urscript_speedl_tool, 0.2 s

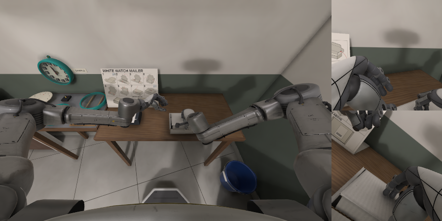R 122 590 418, 0 99 13, -1 -13 99, 65, tips 12 9 134, 25 88 135, 7 92 136, -11 85 131. L -6 486 456, 72 70 3, -12 17 -98, 23, tips 15 -31 134, 25 -71 135, 7 -70 135, -11 -71 131. Base. Head 0 49. Camera 1479, 0 75 66, 100 0 0

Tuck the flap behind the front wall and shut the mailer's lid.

speedl(in_tool([0.002, -0.002, 0.000, 0.02, 0.00, 0.00]), a=5) # right
rq_move(133) # right
set_thumb([0.000, 0.000, 0.000]) # right
set_index([-0.003, 0.005, 0.000]) # right
set_middle([0.000, 0.000, 0.000]) # right
set_ring([0.000, 0.000, 0.000]) # right
speedl(in_tool([-0.016, -0.004, -0.010, 0.11, -0.15, 0.05]), a=5) # left
rq_move(193) # left
set_thumb([0.000, 0.000, 0.000]) # left
set_index([0.000, -0.006, 0.000]) # left
set_middle([0.000, -0.006, 0.000]) # left
set_ring([0.000, 0.000, 0.000]) # left
set_base([0.000, 0.000, 0.00])
set_head([0.00, 0.00])
